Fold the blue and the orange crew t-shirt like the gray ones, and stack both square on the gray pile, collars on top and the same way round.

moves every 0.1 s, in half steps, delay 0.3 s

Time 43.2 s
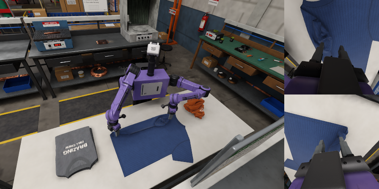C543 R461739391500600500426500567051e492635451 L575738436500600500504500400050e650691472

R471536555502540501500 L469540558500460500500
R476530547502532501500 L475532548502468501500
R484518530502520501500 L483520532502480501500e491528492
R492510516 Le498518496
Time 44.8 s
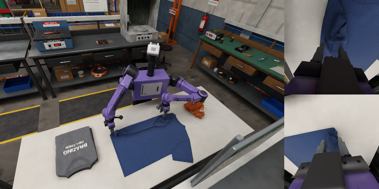C543 R451753404500600500458500591042e489637448 L565753452500600500542500409047e647703468

R493554496 L494552494
R497554498 L496552495
R498556499 L498552496
R500556500 L499550497
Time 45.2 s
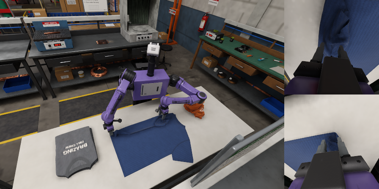C543 R449761403501600501458500591039e485640442 L564761451500600500542500409047e646706467

R500550500 L500546500e498526508
R500538500e488520474 L500536500
R500524500 L500524500498500499497
hold
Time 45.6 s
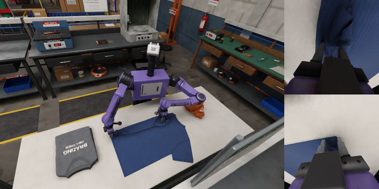C543 R448770403501600501458500591039e481644436 L563769450500600500542500409047e645710468

hold
hold
hold
hold
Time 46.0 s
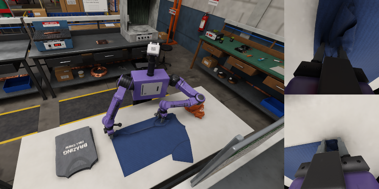C543 R448774403500600500458500591039e479647433 L563773450500600500542500409044e645713468

L500500500500500500503
hold
hold
L500500500500500500497
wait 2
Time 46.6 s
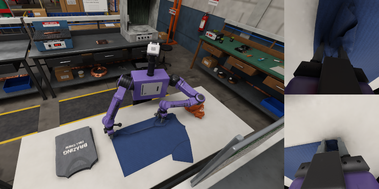C543 R448774403500600500458500591039e479647433 L563773450500600499542499409047e645713468

hold
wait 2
R499500502499500502496 L499500502500500500497
R498500503499500502490 L498500503500500500490
L497500505
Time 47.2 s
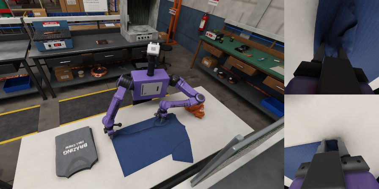C543 R448774403500600500458500591039e479647433 L563773450500600499542499409044e645713468

R498500503500500500497 L499500506500500500496
R497500505 L499500506
R497500505500500500496 L499500506500500500494
R499498506 L497500505
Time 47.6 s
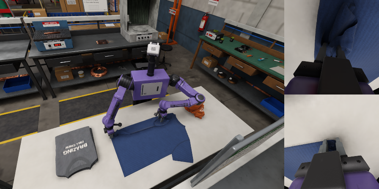C543 R448774403500600500458500591025e479647433 L563773450500600499542499409030e645713468

R499498506500500500495 L497500505500500500495
L497500505
R497500505500502500496 L497500505502500501494
L499500506
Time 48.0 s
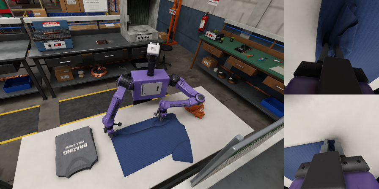C543 R448774404500600500458500591017e479647433 L562773451500600499542499409020e644713468

R497500505500500500494 L499500506500500500493
R497500505500500500494 L499500506500500500493
hold
R498500503 L498502503
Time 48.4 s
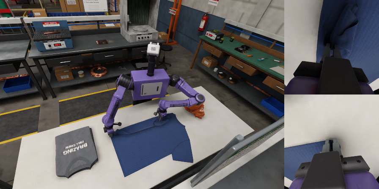C543 R447774404500600500458500591005e478646433 L562773452500600500542500409005e644713468

hold
hold
hold
hold
hold
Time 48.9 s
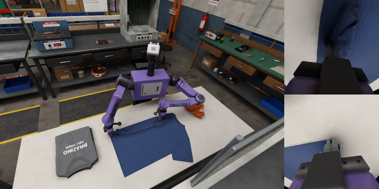C543 R447774405500600500458500591005e478646434 L562773453500600500542500409005e644713468

hold
R500496500 L500492500
R500490500 L502484501
R500482500 L503470502
R500476500 L503460502
R500472500 L505454503
R503470499 L505452503
R501472498 L505456503
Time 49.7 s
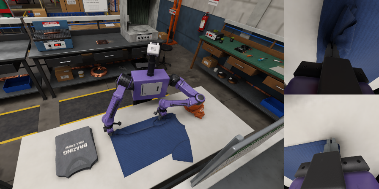C543 R447773405500600500458500591005e478645434 L562771453500600500542500409005e645712468

R500478500 L503464502
R500486500
hold
L500496500
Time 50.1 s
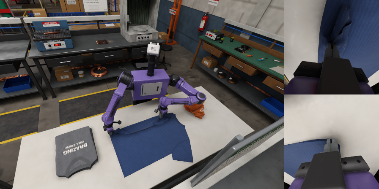C543 R447768405500600500458500591005e481643437 L563764453500600500542500409005e646709468

hold
hold
hold
hold
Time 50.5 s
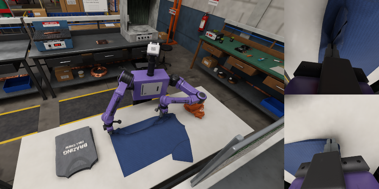C543 R447767405500600500458500591005e481642438 L563761453500600500542500409005e646707468

hold
R497496501
R496490502
R491484504
R490478505
R487474506
R485472505
R488476504
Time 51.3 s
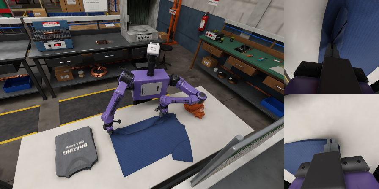C543 R447766405500600500458500591005e481642439 L563761453500600500542500409005e646707467

R489480503
hold
R495492501
hold
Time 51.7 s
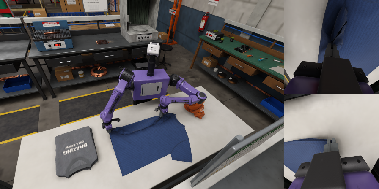C543 R445761406500600500458500591005e482639441 L563761453500600500542500409005e646707467

hold
hold
R500500500
hold
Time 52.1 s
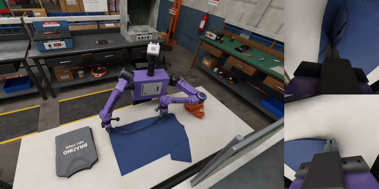C543 R444760406500600500458500591005e482639442 L563761453500600500542500409005e646707467

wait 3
R502506501 L499506502
R505514503 L500512504
R507528504 L499522506
R509536505 L498530508
R509544505 L498538508
R509546505 L497542505
R508548502 L497542505e499528506
